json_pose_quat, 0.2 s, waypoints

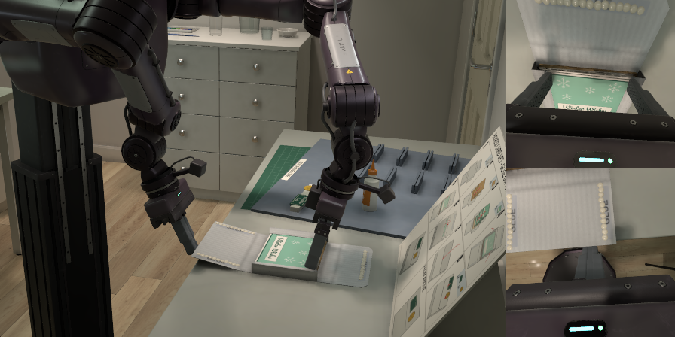R 293 20 18, 37 19 -91, 47 -88 0, 0. L 482 162 30, -21 -12 -97, 47 -88 1, 110. Base. Camera 1105 -743 600, -61 71 -36, 75 66 2
{"right": {"position": [0.293, 0.020, 0.018], "rotation": [0.051, -0.949, -0.235, -0.206], "gripper": 0.000}, "left": {"position": [0.482, 0.162, 0.030], "rotation": [0.033, 0.963, 0.238, -0.119], "gripper": 0.110}, "base": [0.000, 0.000, 0.000]}

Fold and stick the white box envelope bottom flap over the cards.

{"right": {"position": [0.298, 0.023, 0.028], "rotation": [0.050, -0.948, -0.235, -0.210]}, "left": {"position": [0.481, 0.164, 0.024], "rotation": [0.029, 0.963, 0.239, -0.120]}}
